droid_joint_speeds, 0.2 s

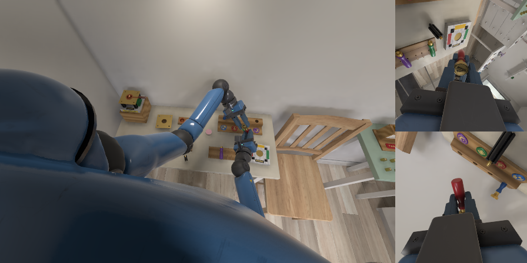R joints -32 -11 99 -63 -32 -157, 534 -54 926, 96 4 -28, -23 69 -68, 18. L joints -8 28 69 50 -101 25, 550 -18 956, -22 -73 -65, 23 -69 69, 29. Torso joints 737. Base. Camera 89 27 1644, 43 19 -88, 41 -91 0

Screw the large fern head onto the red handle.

[0.00, 0.00, 0.00, 0.00, 0.00, 0.00, 1.00, 0.01, -0.03, 0.03, 0.02, 0.04, -2.25, 0.74, 0.000, 0.000, 0.000, 0.00]
